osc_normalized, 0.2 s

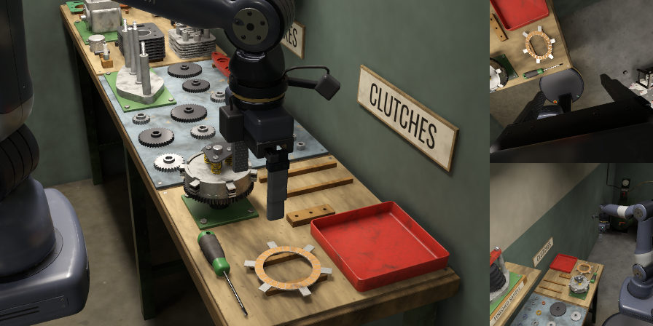R 384 -249 271, 0 0 -100, 0 -100 0, 110. Base. Camera 118 -894 715, 31 80 -51, 93 -36 0

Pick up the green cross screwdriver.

[0.004, 0.002, -0.001, 0.000, 0.000, 0.000, -1.00, 0.058, -0.097, 0.046]
